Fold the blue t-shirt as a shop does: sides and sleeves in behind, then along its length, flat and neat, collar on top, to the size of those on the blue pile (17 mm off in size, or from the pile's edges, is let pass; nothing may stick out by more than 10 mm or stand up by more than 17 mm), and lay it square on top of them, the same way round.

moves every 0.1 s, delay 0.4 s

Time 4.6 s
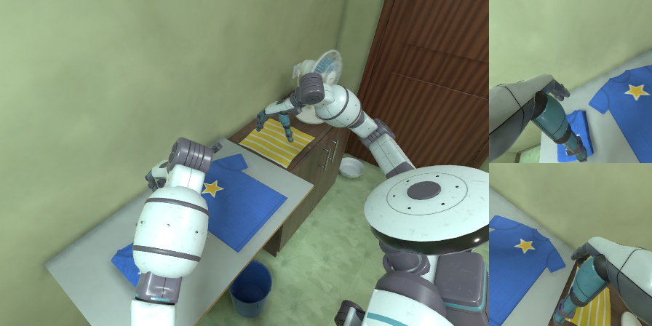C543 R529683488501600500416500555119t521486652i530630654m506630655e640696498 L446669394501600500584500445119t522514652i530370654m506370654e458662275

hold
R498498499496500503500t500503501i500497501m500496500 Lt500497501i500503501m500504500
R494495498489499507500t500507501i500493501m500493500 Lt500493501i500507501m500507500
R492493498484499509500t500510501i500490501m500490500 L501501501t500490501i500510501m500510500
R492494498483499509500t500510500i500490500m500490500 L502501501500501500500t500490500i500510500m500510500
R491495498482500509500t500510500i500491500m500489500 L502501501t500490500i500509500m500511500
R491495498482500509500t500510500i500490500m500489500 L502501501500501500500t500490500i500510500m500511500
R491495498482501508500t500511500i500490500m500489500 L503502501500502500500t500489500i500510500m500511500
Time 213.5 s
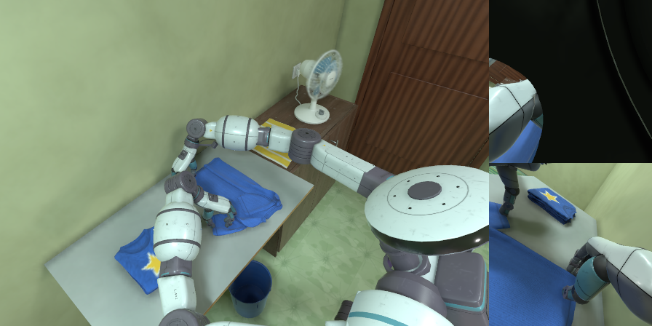C543 R435740473500600500432500427035t521530653i530586655m506586655e558687472 L473738417500600500402500480036t521470654i530414654m506414655e460706309

Rt501499500 Li500498500
R499505501 Lm499498500
Rt502499500 L499504500t500501501i500498501
Lt500498500i500500501m500501500
Lt501493499i500504500m501503500
Lt501488497i500507498m501505499
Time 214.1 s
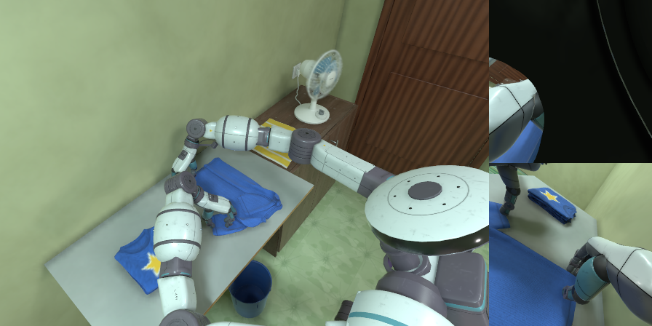C543 R435740473500600501432501427035t521530653i530586655m506586655e557687472 L474738417501600500402501480037t521471653i530414654m506414654e461706309

Lt501492499i500505499m500503500
Lt500499500i500502500
Lt499503501i500499501
hold
Lt500502501
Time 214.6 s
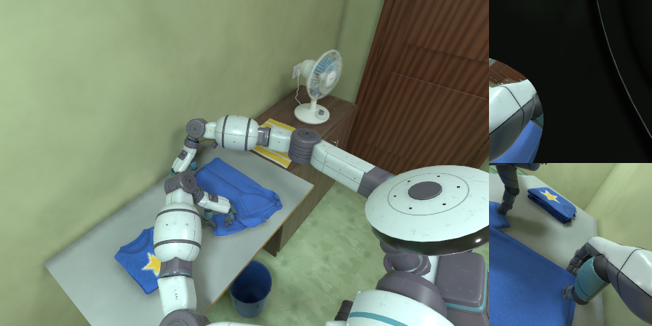C543 R435740473500600501432501427035t521530653i530586655m506586655e557687471 L474738416501600500402501480028t522464652i529417654m506416654e461706309

Lt500502501
Rt501501501i500498500m500498500 Lt500499500i500501500m500501500
R501505501t500504500i500495500m500495500 Lt501489498i500507499m500505500
R501505502m500495500 Lt502479494i500513497m500508498
R501505502t500505500i500495500m500495500 L499504500t503474491i500517495m500510497
R501505502i500495500m500495500 L499504500t502480492i500514495m500509497
R501505502t500504500i500495500m500494500 Li500512496
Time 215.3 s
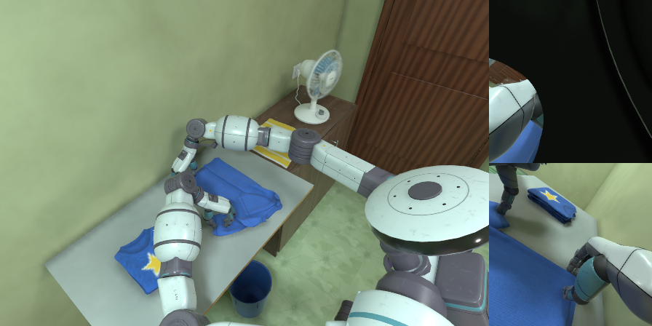C543 R435740473500600501432501426034t521530653i530585655m506585655e557687471 L474738416501600500402501480026t522464653i529419654m506418654e461706309

R501505502t500504500i500495500m500494500 L499504501t501485494m500504499
R501505502t500504500i500495500m500494500 Lt502484494i500513496m500504500
R501506502t500504500i500495500m500494500 Lt502483494i499514496
R501505502t500505500i500494500m500494500 Lt502482493i499515495m501504499
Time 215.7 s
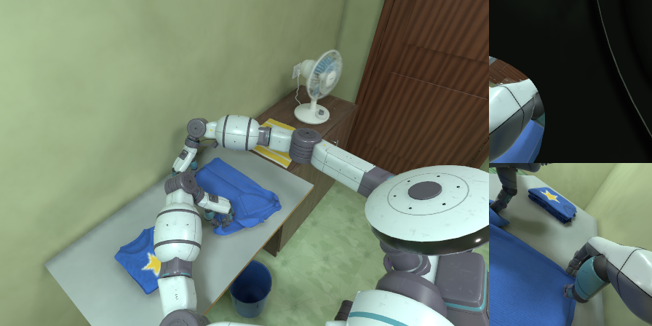C543 R436740474500600501432501427023t521535653i530579655m506579655e558687472 L474739416501600500402501480000t523448649i530428652m506428651e461706309

R501505502t500505500i500494500m500494500 L499505500t502481493i499516495m501505499
R501506502t501505500i500494500m500494500 Lt502480492i500517494
R501506502t501505500i500494500m500494500
R500506502t501506500i500494499m500495499 L499505501t502478491i500518493m500505498
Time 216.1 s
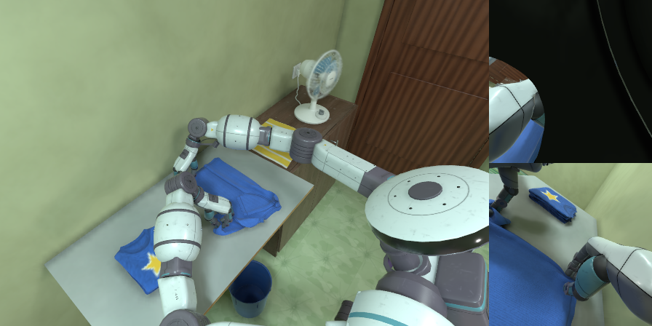C543 R436740475500600501432501427012t521539653i530572655m506571655e559688473 L474739417501600500402501480000t523448649i530429653m506432651e461706309

R500506502t501506500i500494499
R500506502t501507498i500493498m500496498 L499504500m500506498
R500506502t502519493i499485494m501492496
R500505501t504530487i498478490m501488494 Li499519493
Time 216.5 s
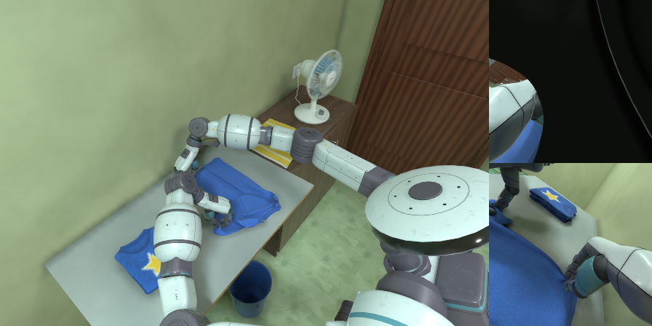C543 R437740476500600501432500427001t521543653i530566655m506564655e559688473 L474739416501600500402501480000t523449650i530429653m506433652e461706309

R500505501t504533486i498477489m501488494 L499505500t502477490
Lm500506497
Ri497478490 L499504501i500519492
Lt503476490
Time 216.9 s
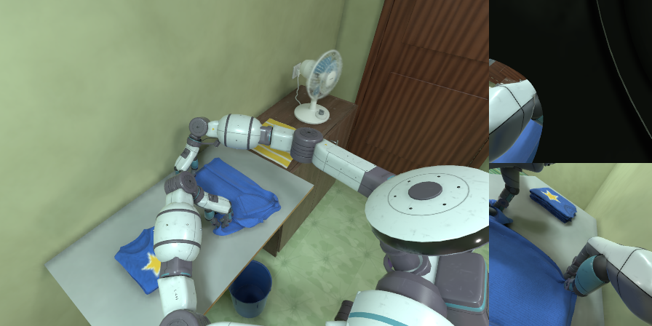C543 R437740476500600500432500427000t521545654i530563655m505562655e559688473 L474738416501600500402501480000t523448650i530429654m506433653e461706309

R500505501 L499505501
Rm503492495 Li500520492m501506497
hold
hold
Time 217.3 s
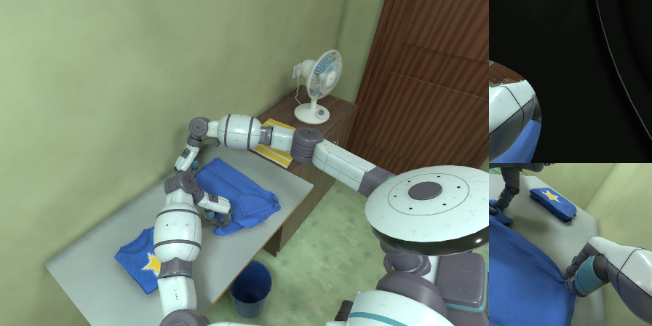C543 R437740476500600500432500427000t521546653i531562655m504559654e560688473 L474738416501600500402501480000t522449651i529429654m506434652e461706309

hold
R500504502m501491495 L500502501
R500502503 L500499501500498500500
R500500504 L501496501500496500500m500507497
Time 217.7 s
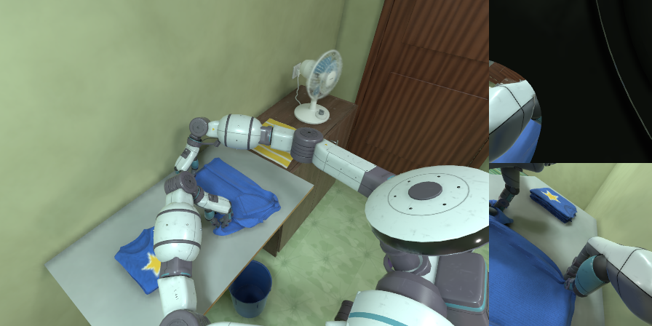C543 R437740476500600500432500427000t521546653i530561654m505559654e560688473 L474738416501600500402501480000t522449651i529429654m506434653e461706309

R501498504 L502493501500496501500
R502496503 L503490501500496501500t503475489
R502494503 L503489501500495500500
R501493502 L502489501500495499500
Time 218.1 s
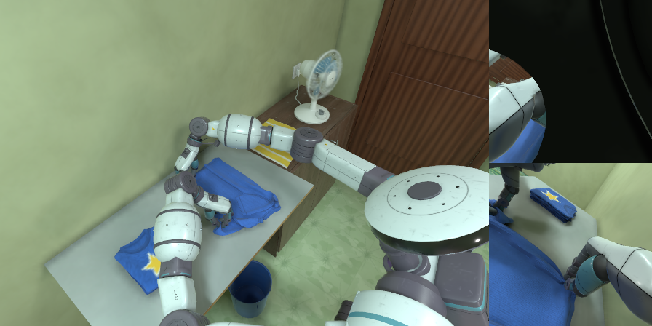C543 R437740476500600500432500427000t521546653i530561654m505559654e560688473 L474738417501600500402501478000t522449651i530429654m506434653e461706309

R501493502 L502490501500495500500
R501494502 L502490501500496500500
R501495502 L503491501500496500500
R501496502 L502492501500496500500
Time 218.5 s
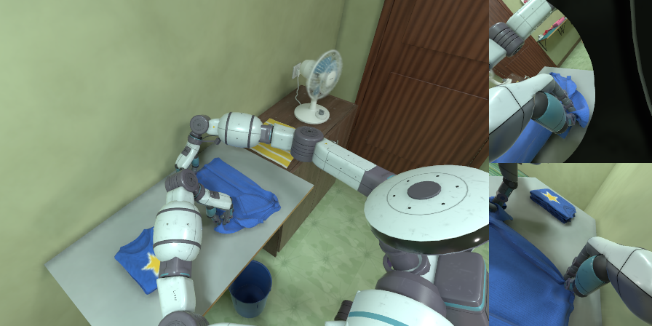C543 R438738478500600500432500427000t521546653i530561654m504559654e560687474 L475734417500600500404500472000t522449651i530429654m506435653e460705308

R500496502 L502494500500497500500
L501497500
Le500498498
hold
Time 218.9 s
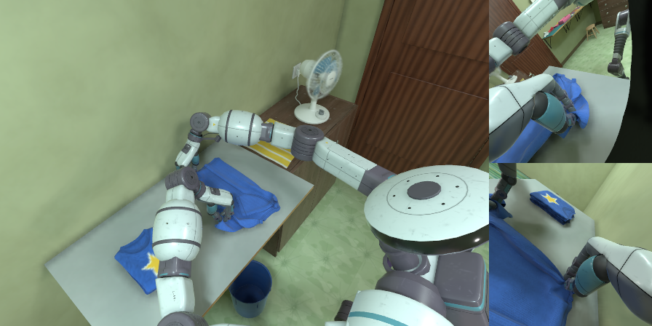C543 R438736478500600500432500427000t521546653i530561654m504559654e560686474 L476730417500600500406500466000t522449651i530429654m506435653e460703307

hold
hold
hold
hold
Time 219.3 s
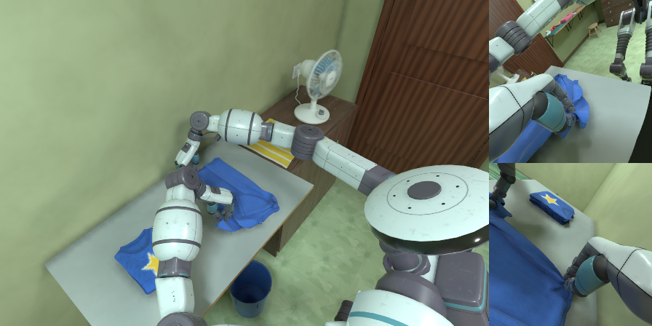C543 R438735479500600500432500427000t521546653i530561654m504559654e560685474 L476728417500600500407500464000t522449651i530429654m506435653e459703306

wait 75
Li499521492
hold
hold
Lm501507497
Lt504474489i501521491
hold
hold
hold
hold
hold
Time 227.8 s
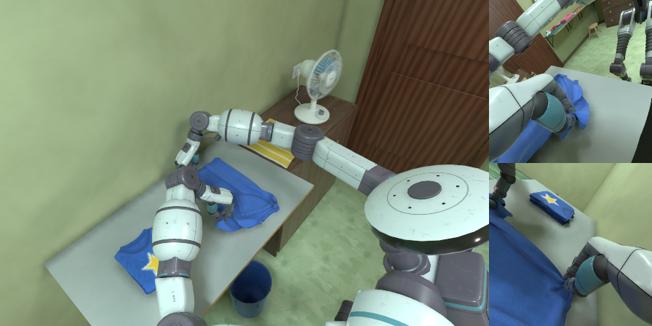C543 R438735479500600500432500427000t521546653i530561654m504559654e560685474 L476728418500600500407500464000t522449651i529430655m506435653e459702306

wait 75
L501498500500499500500
R501500500 L501497501500498500500
R501499501499501501500 L501495502500497500500
R501498501 L502493503500497501500
R501498501498500502500 L504491503500495501500
R501498501498500502500 L505489504500494501500
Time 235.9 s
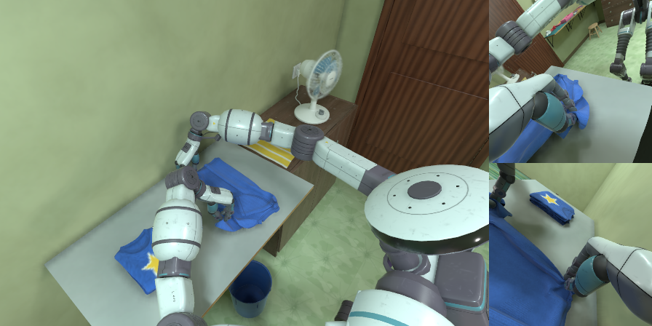C543 R438735479500600500432500427000t521546653i530561654m504559654e560685474 L476728418500600500407500464000t523448652i532430655m506435653e459702306

R502499502497501502500 L505489504499493501500
R502498502497501503500 L506488506499493502500
R502499503497501503500 L506489507499492502500e498489501
R502498502497500503500 L507488507499492502500
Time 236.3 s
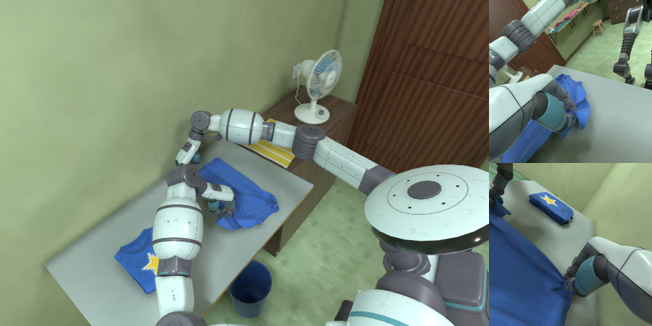C543 R439734479498600498432498427000t521546653i530561654m504559654e562685475 L477725419499600500409499459000t523448652i532430655m506435653e459701306

R502498502496500503500 L508488507499491502500
R503498503496500503500 L508490508499491502500
R503499504496501504500 L508491509499491502500
R503500503496501504500 L509493510499491502500
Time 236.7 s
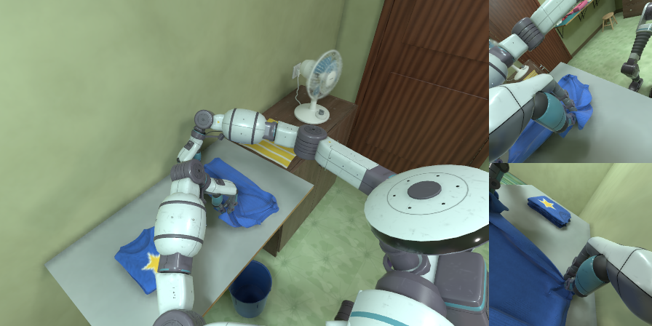C543 R439733480495600495431492428000t521546653i530561654m504559654e564687477 L479721421497600498414496449000t523448651i532430655m506435653e459698307

R504500503496500504500 L510495510499491502500
R504500504496499504500 L510497510498491502500
R504500505496500504500 L510498510498491503500
R504501504496500503500 L510499512498491503500e500488508
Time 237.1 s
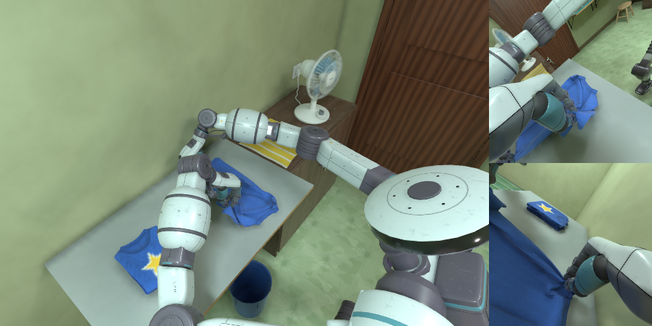C543 R440732480490599489431485429000t521546653i530561654m504559654e567689479 L483716424494600495422492438000t522448651i532430655m506435653e458694308

R504501504496500504500 L511501512497491502500e501490511
R504501504496500504500 L511502512497491502500
R504502505495500504500 L511505512497491503500
R504502505495500504500 L511506513497492503500
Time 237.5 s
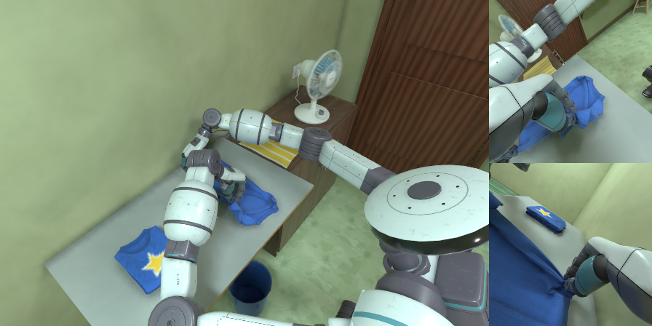C543 R441733482484597484432477430000t521546653i530561654m504559654e571693481 L487714428491599491431488429000t522448651i532431655m506435653e458691312

R505502505495500504500 L511507513497492503500
R505502505496500505500 L511509513497492503500
R505503504495501505500 L512510514496492502500
R504503505495501504500 L511510514496492502500
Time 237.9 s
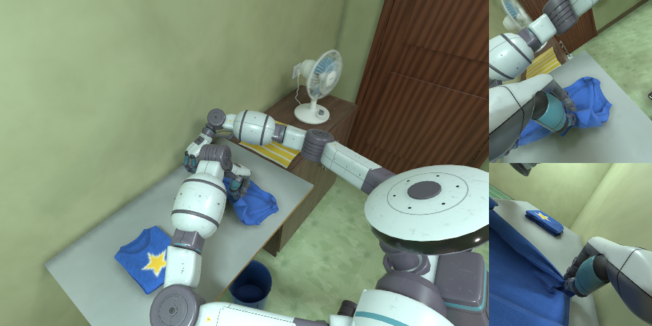C543 R443733483478595478434469432000t521546653i530561654m504559654e574696482 L491716433490598485442482421000t522448651i532431655m506435653e459687317

R504503505495501504500 L511511513496493502500m501508496e505494517
R504503505496500504500 L510512512496494502500
R504503504496500504500 L510512511496494502500
R504504503496501504500 L509511511497494502500t503474488m500508496
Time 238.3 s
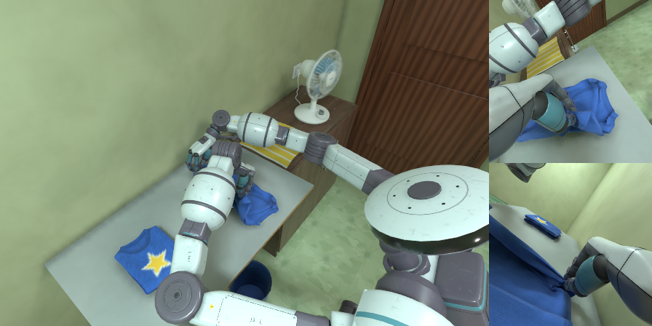C543 R445733485472592472436460434000t521546653i530561654m504559654e578700483 L496719439488597478453475416000t522448651i532431655m506435653e461686325

R503504503496501504500 L508511510497495502500
R503504503497500503500 L507511509497496502500
R503504503497500502500 L506511508497496502500
R502503503498500502500 L504510506497496501500
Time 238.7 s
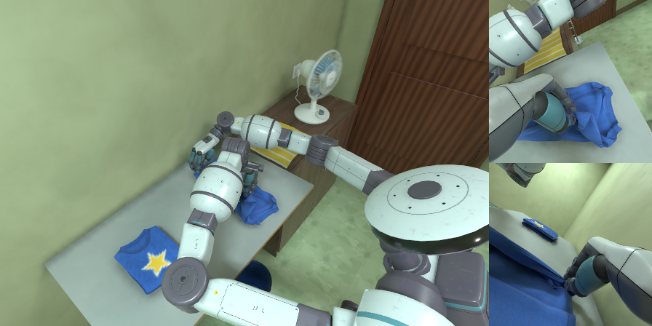C543 R446735487467588466438453437000t521546653i530561654m504559654e580704483 L501724444488595470462468413000t522448652i532431655m507435653e464684332

R502503502498500502500 L504509505497497501500
R502503501498500502500 L503508504498498501500
R502503501 L503506504499498501500
R501502501499500501500 L502505503499499501500
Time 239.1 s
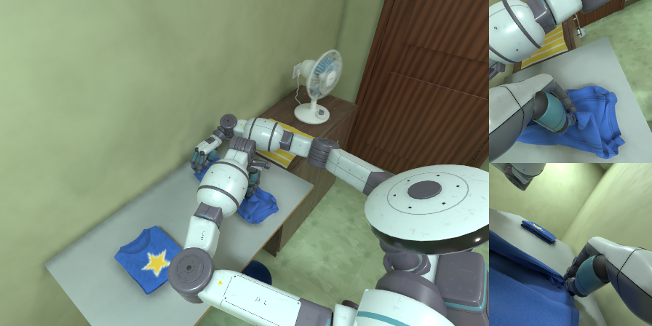C543 R447736488462585462440447440000t521546653i529561654m504559654e582708484 L504729448488593465469463413000t522448651i532431655m506435653e466684339

R500501501 L501504502
L500503501499500500500
hold
hold
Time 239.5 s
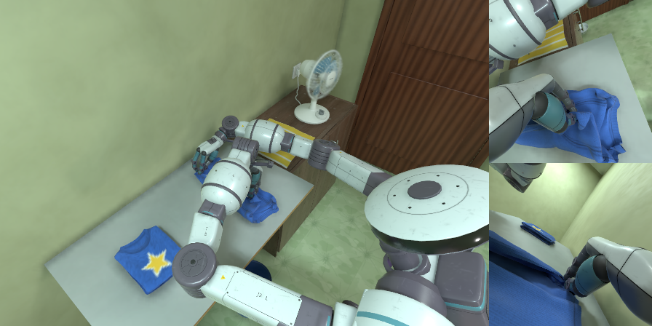C543 R448737488460583460441444442000t521546653i529561654m504559654e583710483 L505732449488591461473459413000t522448651i532431655m506435653e468685342

hold
hold
R500501500
hold
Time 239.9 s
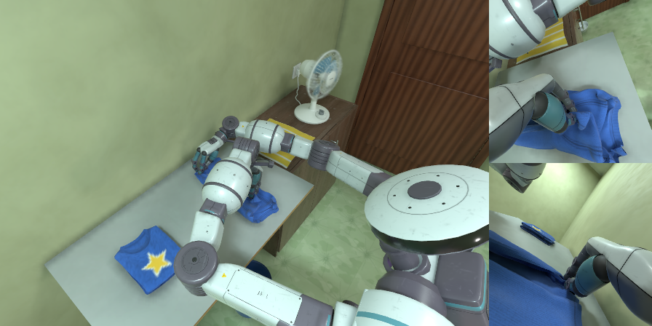C543 R448737488460582460442443442000t521546653i529561654m504559654e583710483 L505733450488591460473458413000t522448651i532431655m506435653e468685343

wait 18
R500499501501500499500 L500500500502499500500
R501499501503500497500t504525490i499486494m502497497 L500499501504499499500t502482492i497514494m500503498
R501498501504500496500t502505497i500505499m501512500 L500499501505500498500t501501499i497499498m500491500
R500498500505500496500t501487500i501520501m500522501 L501500501505500498500t500518502i498486500m500485501
R500499501505500496500t501483501i501523500m501518501 L501500501505500499500t501523502i499483500m500484501e496502491
R500499501504500495500t501482501i501520499m501516500 L501500501505500499500t500520502i500485501m500487501
R501499501504500495500t500492500i500509499 L500499501504500499500t500509500i500494500
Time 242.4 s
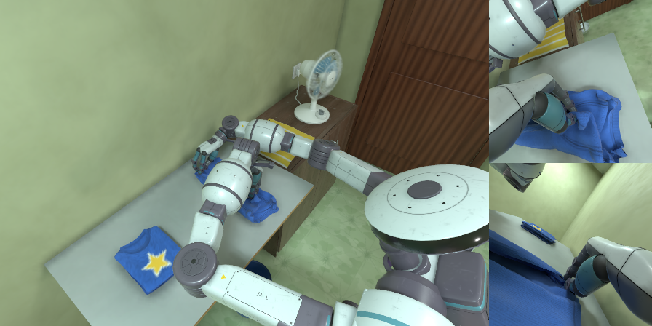C543 R448737489461584462441445441000t520546653i529561654m505560654e583709484 L505733450489592462474461412000t522448651i532431655m506434653e468686342

R501498501505500496500i500502500m500505500 L500500501504500498500t500502500i500499500
R501499501505500496500 L500500502505500498500
R500498501504500496500 L501500502505500499500
R500499500504499495500i500499500 L500500501505500499500
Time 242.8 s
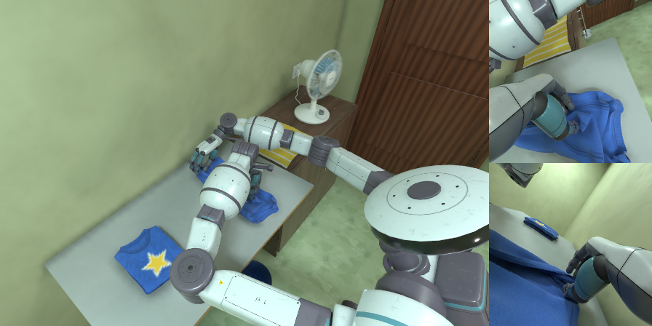C543 R449737489467588467437453438031t521532653i530585655m506582654e582705484 L506733451490595469473468409033t522469653i530414654m506417654e466687339

R500498500505499496500t500501500 L500500501505500498500
R500498501505500496500 L500500500505500498500
R501499501504501496500 L501499501505500499500
R501498501504500496500 L501499501505500499500
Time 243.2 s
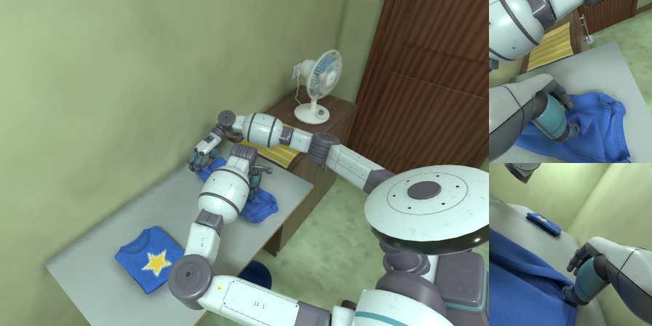C543 R449737490472592473435461435037t522529653i530587655m506587654e581702485 L506733452492597475472474407037t522471653i530413654m506413654e465690336

R501498501504500496500 L500500501504500499500
R500499500503500497500 L500501500503500499500
hold
L500500501
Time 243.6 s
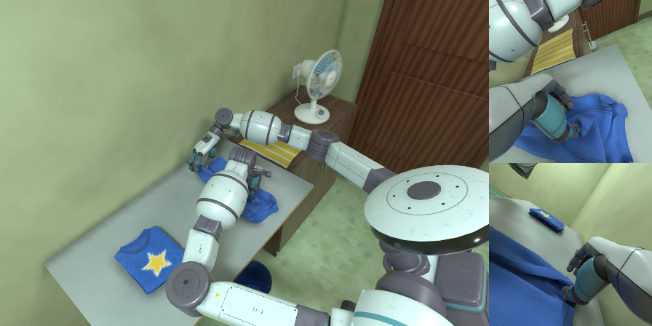C543 R450736490478595479433470432036t522530653i530586654m506587654e580698485 L506733452494598483472482406037t522471653i530413654m506413654e464692332

hold
R500500500
L500500499501500499500
R500499500501500499500 L500500498503501499500
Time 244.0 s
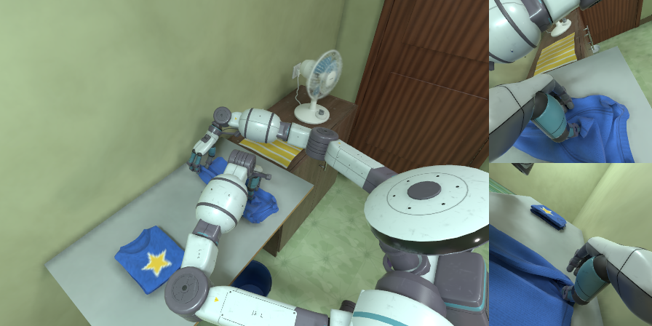C543 R450736491482597483432475431036t522530653i530586654m506587654e579695485 L506733453496599487472486405037t522471653i530413654m506413654e464694330

R500498500502500498500 L501500497506502498500
R500496500502500497500 L501499497509502497500
R501496500503500497500 L501500497510503496500
R501495501504500497500 L502501497511503496500e497515478
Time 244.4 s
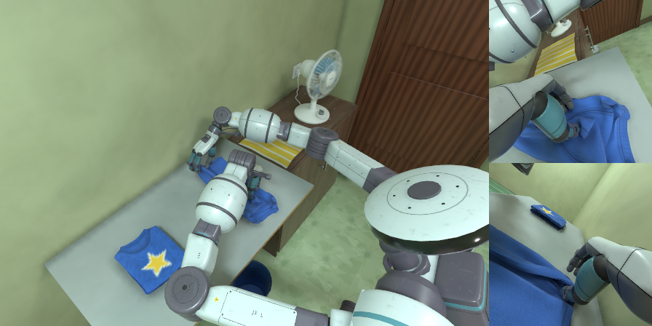C543 R450736491482597483432475431036t522530653i530586654m506587654e579695485 L506733453496599487472487405037t522471653i530413654m506413654e464695330

R501494501503500497500 L503501498511503496500
R501493501503500497500 L504500500511503496500
R501494501503499497500 L504501502509503496500
R500494501502499497500 L504502504507503497500
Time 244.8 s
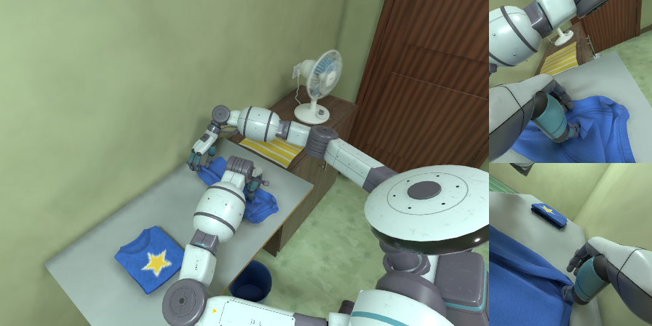C543 R451735491486598486431480431036t522530653i530586654m506587654e578693485 L507733452500600499468499405037t522471653i530413654m506413654e462700324

R500493501501500497500 L505501505505503498500
R501493501501500498500 L507501506503502499500
R502492501501499499500 L508501508501502500500
R502492501501499499500 L508502510500502500500
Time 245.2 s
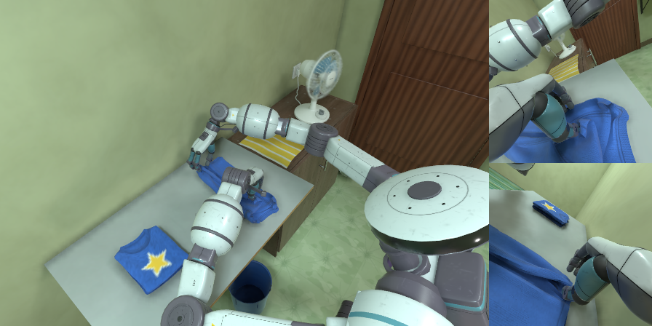C543 R451732492490599490430486429036t522530653i530586654m506587654e577690484 L509733453506599514464515408037t522471653i530413654m506413654e462707316

R502491502 L507501511499502500500
R503491502 L507501510499502500500
R504490503 L508500510498502501500
R505489503 L508500510498502501500
